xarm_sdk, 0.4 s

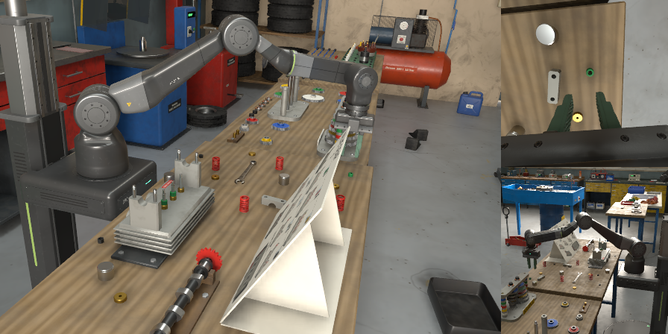R 734 285 907, -1 -1 -100, 100 1 -1, 32. Base. Camera 797 -1052 1400, -25 88 -40, 96 29 5
arm.set_servo_cartesian([733.6, 284.9, 907.2, -179.6, 0.6, 90.5])
arm.set_gripper_position(247)
base.move(0.0, 0.0, 0.0)

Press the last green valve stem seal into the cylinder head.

arm.set_servo_cartesian([751.7, 304.7, 878.3, -180.0, 0.2, 90.5])
base.move(0.0, 0.1, 0.0)
